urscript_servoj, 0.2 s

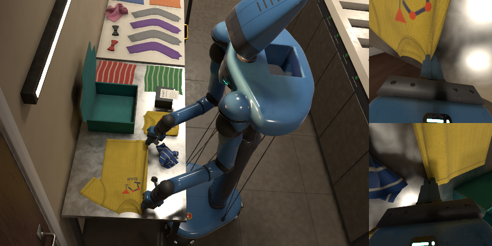R joints -35 -14 109 -14 -75 127, 393 -60 25, 42 0 -91, 91 0 42, 4. L joints 27 -17 112 12 -72 61, 396 329 25, 42 0 -91, -91 0 -42, 4. Torso joints 733. Base. Camera 417 1044 1653, -11 -61 -79, -99 1 13
servoj([-0.6152, -0.2419, 1.9024, -0.2525, -1.3055, 2.2107]) # right
rq_move(245) # right
servoj([0.4723, -0.2977, 1.9482, 0.2035, -1.2631, 1.0698]) # left
rq_move(244) # left
set_torso([0.733])
set_base([0.000, 0.000, 0.0000])

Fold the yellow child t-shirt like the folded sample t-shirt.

servoj([-0.6212, -0.2389, 1.9019, -0.2614, -1.3137, 2.2140]) # right
rq_move(185) # right
servoj([0.4727, -0.2968, 1.9469, 0.2039, -1.2628, 1.0694]) # left
rq_move(184) # left
set_base([0.000, 0.000, 0.0001])
